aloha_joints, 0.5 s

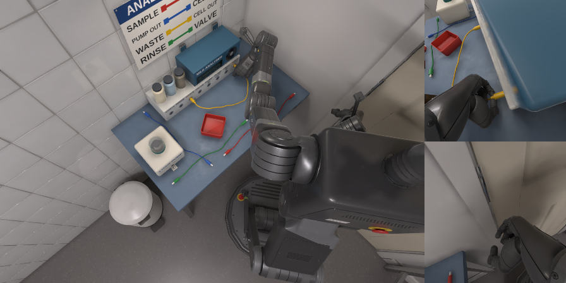R joints 13 12 -56 130 -34 -115 132, 360 -84 131, 64 30 -70, 25 -95 -18, 9, tips 17 30 106, 18 64 107, 6 44 74, -10 40 66, -22 39 60. L joints 46 4 -2 49 -19 -101 152, 571 333 21, 44 10 -89, 79 -51 33, 0, tips 16 -45 103, 19 -54 106, 7 -45 62, -10 -43 56, -22 -42 51. Torso joints 370. Base. Camera -196 338 958, 37 6 -93, 18 -98 1
[0.803, 0.067, -0.038, 0.860, -0.332, -1.770, 2.651, 0.00, 0.016, -0.045, 0.103, 0.019, -0.054, 0.106, 0.007, -0.045, 0.062, -0.010, -0.043, 0.056, -0.022, -0.042, 0.051, 0.223, 0.215, -0.972, 2.266, -0.590, -2.009, 2.303, 0.09, 0.017, 0.030, 0.106, 0.018, 0.064, 0.107, 0.006, 0.044, 0.074, -0.010, 0.040, 0.066, -0.022, 0.039, 0.060, 0.370, 0.000, 0.000, 0.000]

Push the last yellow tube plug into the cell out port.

[0.789, 0.065, -0.037, 0.892, -0.341, -1.777, 2.645, 0.00, 0.024, -0.069, 0.081, 0.026, -0.025, 0.082, 0.006, -0.044, 0.063, -0.010, -0.044, 0.056, -0.021, -0.042, 0.051, 0.222, 0.215, -0.972, 2.265, -0.591, -2.008, 2.303, 0.10, 0.017, 0.030, 0.106, 0.018, 0.064, 0.107, 0.006, 0.044, 0.075, -0.010, 0.040, 0.065, -0.021, 0.039, 0.060, 0.370, 0.000, 0.000, 0.000]
